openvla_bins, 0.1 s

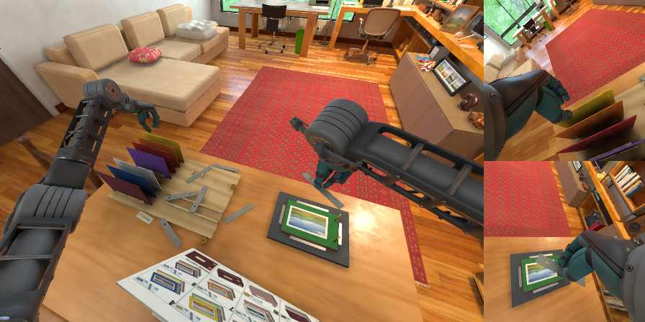R 212 59 483, -13 75 65, 87 -23 44, 6, tips 14 36 124, 23 55 125, 7 59 126, -10 42 56. L -375 -141 761, -1 69 72, -34 67 -65, 20, tips 15 -29 124, 24 -64 126, 6 -64 125, -10 -41 66. Base. Camera 668, 0 -66 -75

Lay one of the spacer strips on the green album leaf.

136 131 129 128 139 138 0 128 128 128 128 128 128 128 128 128 128 128 128 128 128 128 128 128 128 54 128 128 128 128 128 128 128 128 128 128 128 128 128 128 128
